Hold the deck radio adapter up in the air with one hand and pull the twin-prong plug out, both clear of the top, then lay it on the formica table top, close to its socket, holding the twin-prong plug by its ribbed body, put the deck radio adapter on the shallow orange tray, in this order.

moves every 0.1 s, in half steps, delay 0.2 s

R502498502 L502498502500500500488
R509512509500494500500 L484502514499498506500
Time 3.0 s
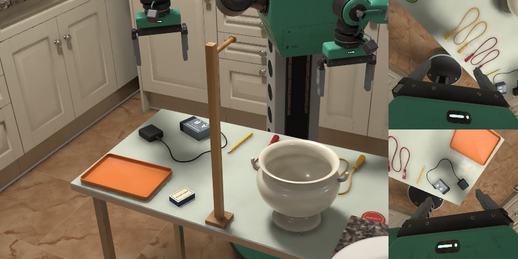C530 R473641587500600501401500487110e438575673 L586659565500600500401500487110e678614586

R518536518500484500493 L454510531496496516486
R527558527500476500500 L428516546495496526500
R534570534498470500492 L413520554494494530487
R538576537498466500500 L407520557494492532500
R538576537500466502493 L406520559494492534488
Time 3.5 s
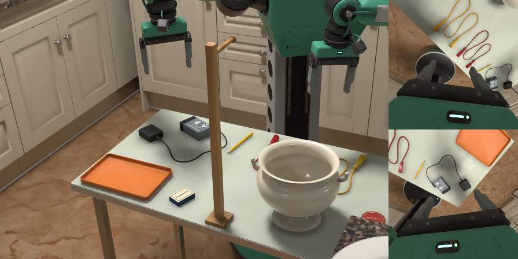C530 R478652592500600501404500472095e436579673 L573662573484599496403484484073e674619585

R536578535500468502500 L406518559494494534500
R536582533500468500500 L406520559492494533488e456540495
R531584530500470500500 L406518559492492533500e452542496
R525586525500474500500 L406518559494492534487e448546498
R518578516498480500500 L415518552494494530500e454546499
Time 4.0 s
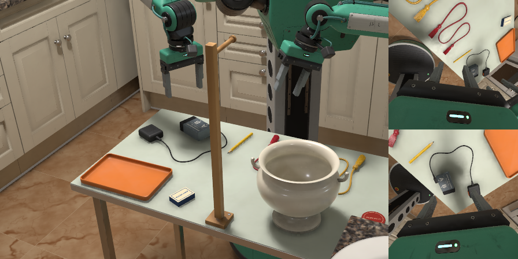C530 R486671600500600500415500447088e434583670 L550667586460591489411459480049e666628584

R509564509498486500500 L431512542495496526500
R505540505500492500500 L456506529496496518500
R504518504 L482502514
R502502502
hold
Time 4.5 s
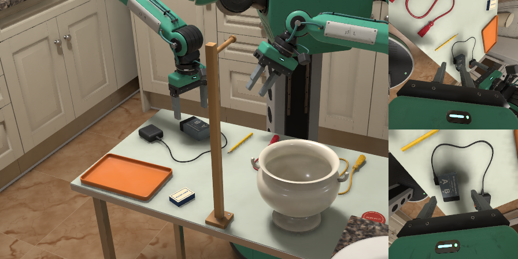C530 R489688603500600500424500435088e430591662 L532670597442580483423440478036e654638583

L502498502
L502498502
hold
R502496502 L504498502
R502494502
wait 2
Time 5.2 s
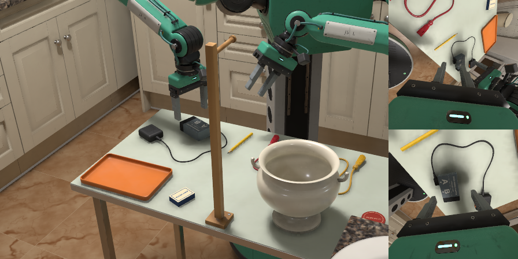C530 R489688603500600500423500436088e431591662 L532670597442580483423440478036e654638583

R502504502 L502498502
R509528509500504500500
R514552514500506500500
R513560512
R507554507498502500490
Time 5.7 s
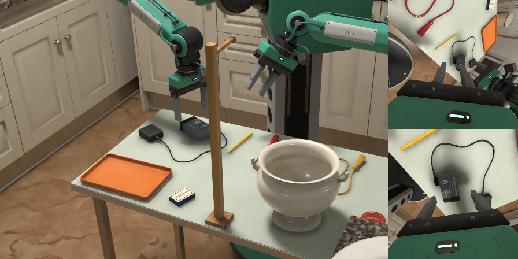C530 R489690603500600500423500436088e430592661 L532670597442580483423440478036e654638583

R504542504498502500500
R504528504
R502514502
hold
hold
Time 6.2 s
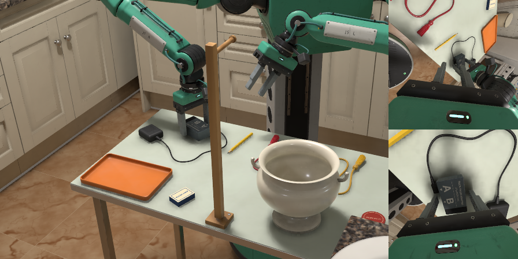C530 R491703605500600500421500438078e428602655 L532670597442580483423440478036e654638583

R500496502500500500460
R500496502500500500460
R502498502500500500460
R504498502500500500460
R502496502500500500490
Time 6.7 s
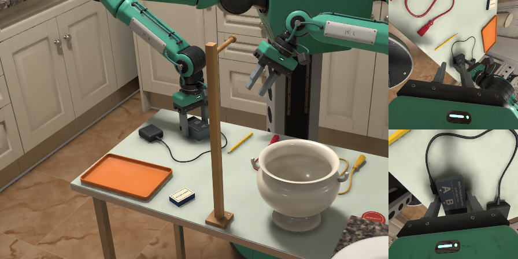C530 R491704605500600500421500438054e428601655 L532670597442580483423440478036e654638583

R504478502505504493490
R504458500508510485490
R505448495511516477500
R505450491513518473500 L498496502500500502500
R504456484513518471500 L476496495499500508500
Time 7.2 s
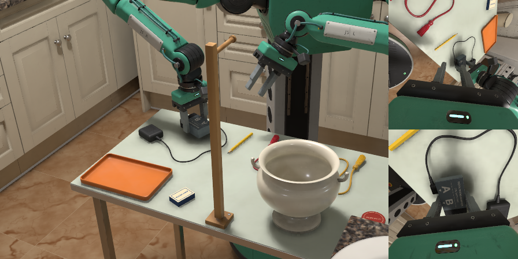C530 R491698605507600504419508442055e429595659 L532670597442580483423440478036e654638583

R502462480513518471500 L451496488496500516500
R501466476513518471500 L430496482493500521500e461526505
R501466474513518471500 L420496478493500523500e455528507
R501466474513518471500 L422494479493500523500e455530509
R503468476513518471500 L432494482493500521500e463532510
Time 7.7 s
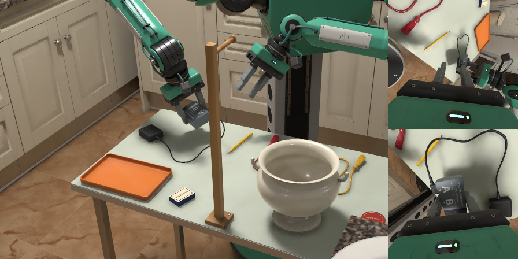C530 R492689600531594513416534457055e430593662 L523670594435574481429432479036e649642584

R503468476513518473500 L445494487494500517500e465526510
R501470478511516475500 L461496491496500514500e477520507
R501480488506508485500 L478496495
R502492498
R502498502500500500500
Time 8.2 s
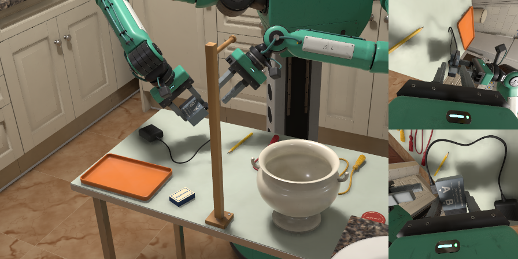C530 R492681593556581516422558476055e429597663 L506669589424561478441421483036e640648586

R502498502
hold
hold
hold
R502498502
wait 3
L484506496
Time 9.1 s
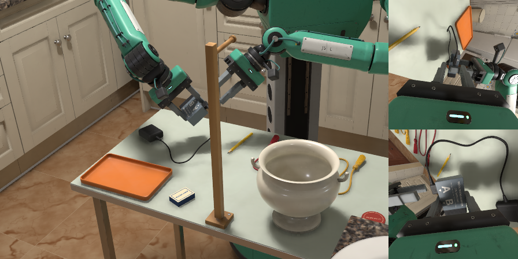C530 R492681593558580517423560478055e429598662 L505669589423560478442420483036e639649586

L469514490502500502493
L467516492
L477514493502498500490
L486510498
L492506499
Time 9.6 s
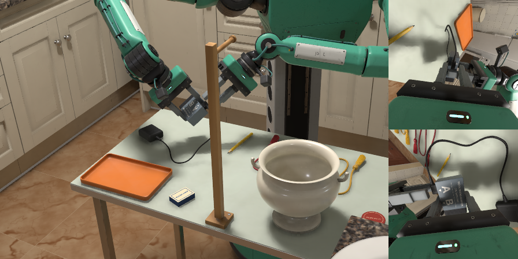C530 R492681593558580517423560478055e429598662 L499672586423560478442420482022e634651587

L496502502
hold
hold
L502498502500500502478
hold
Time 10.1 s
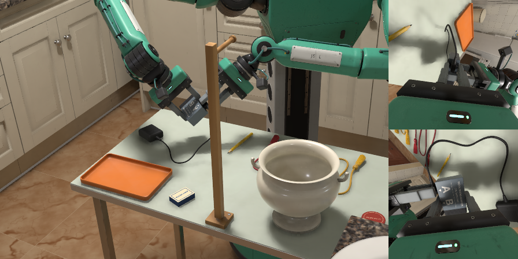C530 R492681593558580517423560478055e429598662 L498673586423560478442420482022e633651588

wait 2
L502496500
L506494503
L510490503
L515486506500500500500
L521482507e513486493
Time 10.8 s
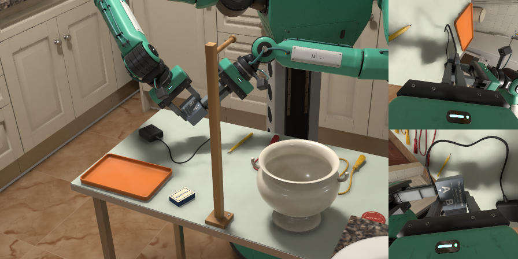C530 R492681593558580517424560478055e429598662 L498673586423560478443420482009e633652588

R498500502 L529476509
L533472510
L527478509
L521484507
L511490505
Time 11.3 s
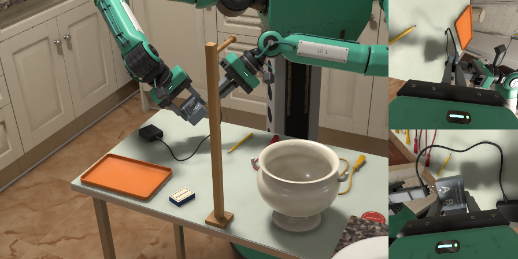C530 R492681593558580517423560478055e429598662 L503669587423560478443420482009e637650587

hold
hold
L502498502
R498498500500500502500 L502502502
R481500488495492511500 L498518504501500494500
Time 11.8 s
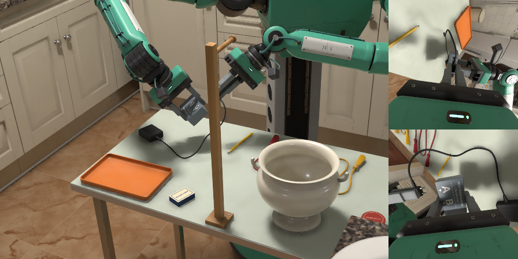C530 R492681593558580517423560478055e429598662 L505667588423560478443420482009e639649586

R463504473490484519500 L491542505501500488500e475498503
R454506464489480525500 L483566508502500482500e465500506
R452508462489480527500 L481584508505500478500e457506509
R452506462487480527500 L481590508505502478500e452512512
R452506464487480527500 L483586506504502480500e454516515
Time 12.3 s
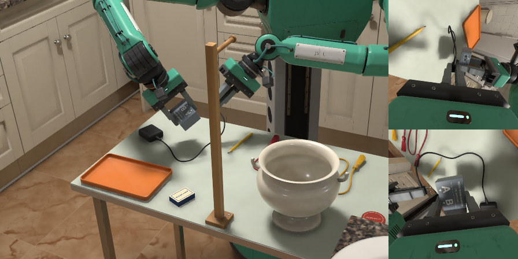C530 R483683586542589517419545463055e428603658 L502681589430569480434428480009e633650587

R454504466487480527500 L487568505502500486500e466518514
R459504469489482525500 L491552505e478518512
R467502474492486519500 L496536502500500498500
R476500481494490513500 L498524502
R487498490495494507500 L498516502
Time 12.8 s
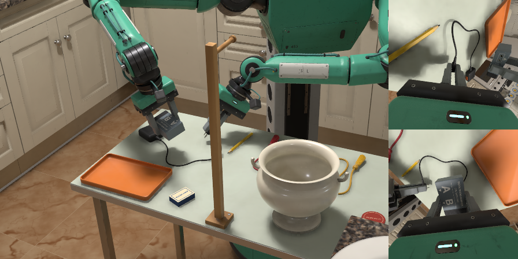C530 R472684577521597513419524447055e427608655 L499697590438576482427435479009e626653590

L500510502
hold
L502500502
R502498502
hold
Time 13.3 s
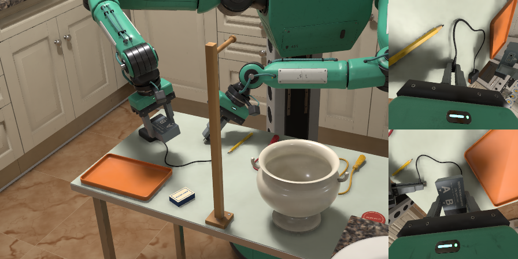C530 R470685575516598511420519443055e427610653 L498701590438576482426436479009e626656591

L502498502500500500510
hold
hold
hold
hold
L508494503
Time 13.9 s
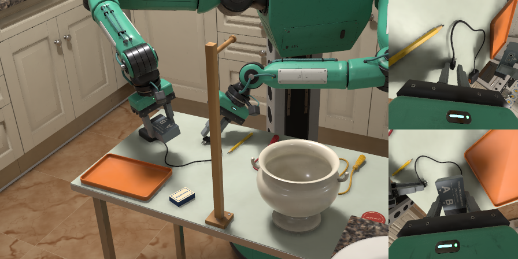C530 R470685575516598511420519443055e427610653 L498701590438577482426436479019e626656591

R500496500 L517490506500500500505
R486500484498490504500 L533482508
R468504466493480507500 L543472511500500500508
R454506450491472507500 L552454506e545474481
R446506443491468509500 L556434503500500500508e547462479
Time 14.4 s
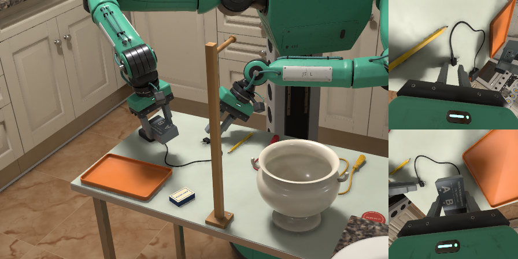C530 R466686571513599510424516438055e427614651 L504697591438576482426436479032e631655589

R444506443491468511500 L556424501e551458480
R445508441489468511500 L554422500e544456483
R445514441489468511500 L544432499
R448524445489468511500 L534446498
R463540459491476507500 L520470500
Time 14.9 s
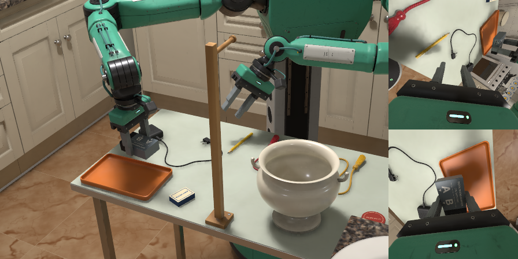C530 R453688557505600505442507419055e427625646 L516681591438576482427435479040e642647585

R479552477495486505500
R491548493
R498534500
R502520502498500500500
R502514502
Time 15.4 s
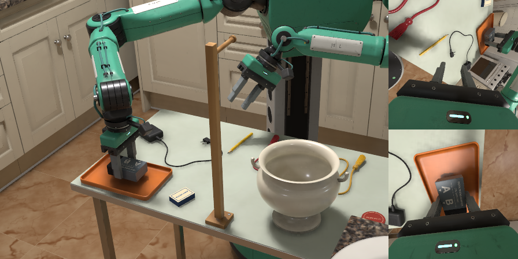C530 R446700549500600501454500411055e430636640 L520676591438577482426436479040e646643584

R502506502
hold
hold
R502498502500500500519
hold
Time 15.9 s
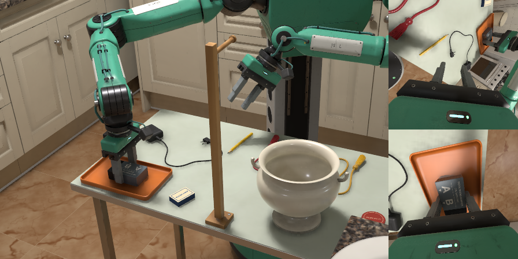C530 R446703549500600500454500411055e430637640 L520676591438577482426436479040e646643584

hold
hold
R502488502
R502468502
R502446502
R502426502
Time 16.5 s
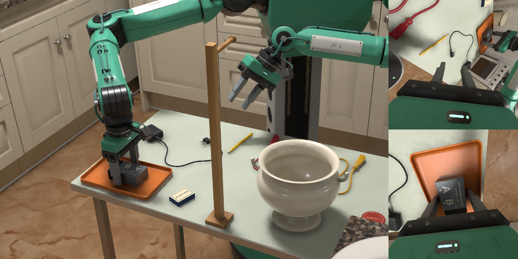C530 R446702549500600500455500411074e430636640 L520676591438577482426436479040e646643584

R502418502
R502416502
R502424502
R502434502
R502456502
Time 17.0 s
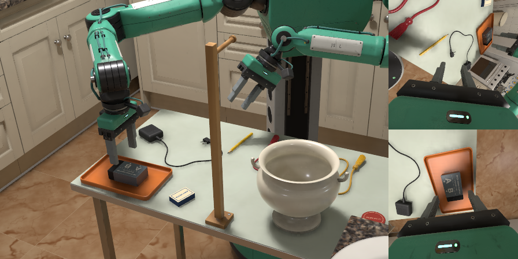C530 R446683549500600500455500411074e429632641 L520676591438577482426436479040e646643584

R502478502
hold
hold
hold
hold
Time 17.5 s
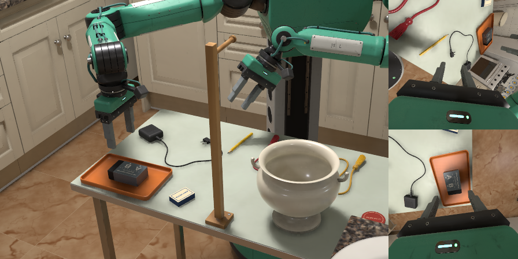C530 R446675549500600500455500411074e429632640 L520676591438577482426436479040e646643584

hold
hold
hold
hold
hold
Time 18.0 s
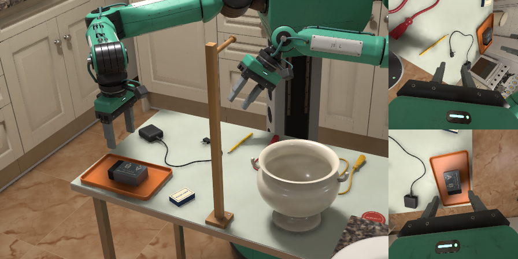C530 R446675549500600500455500411074e429632640 L520676591438577482426436479040e646643584

hold
